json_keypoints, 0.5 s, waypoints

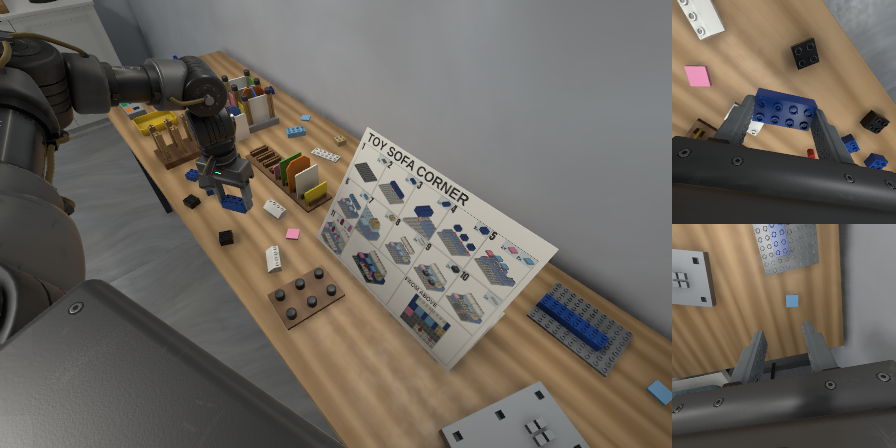R 549 -359 243, 0 0 -100, 93 -36 0, 42. L 480 531 98, 0 0 -100, -20 98 0, 63. Base. Head 30 49. Camera 117 39 648, 57 33 -75, 50 -87 0
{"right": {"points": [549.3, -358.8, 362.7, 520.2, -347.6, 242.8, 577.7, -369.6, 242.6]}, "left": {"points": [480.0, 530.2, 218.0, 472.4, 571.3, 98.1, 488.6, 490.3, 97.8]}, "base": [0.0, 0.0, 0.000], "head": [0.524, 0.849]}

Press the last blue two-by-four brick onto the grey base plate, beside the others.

{"right": {"points": [549.8, -358.6, 362.5, 520.7, -347.5, 242.6, 578.2, -369.4, 242.4]}, "left": {"points": [440.2, 352.0, 278.2, 455.7, 385.3, 158.2, 424.3, 319.2, 158.1]}}
